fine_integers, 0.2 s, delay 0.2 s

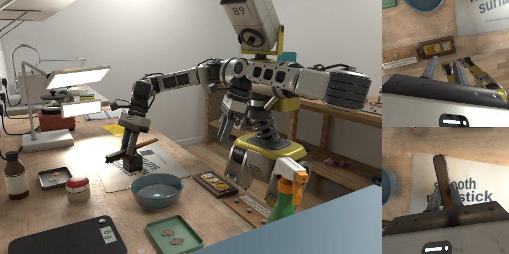R 525 -147 959, 36 5 -93, 16 -99 1, 24. L 322 104 1034, 24 -16 -96, -56 -83 0, 38. Base. Camera 944 734 1324, -59 -75 -29, -79 62 0
52486,-14690,95921,-30554,-2419,-5790,2369,32224,10363,103352,28940,-8822,4321,3840,0,0,0

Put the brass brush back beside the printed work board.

46729,-15632,96008,-30562,-2414,-5765,0,32220,10370,103345,28941,-8818,4317,3840,-3,0,1
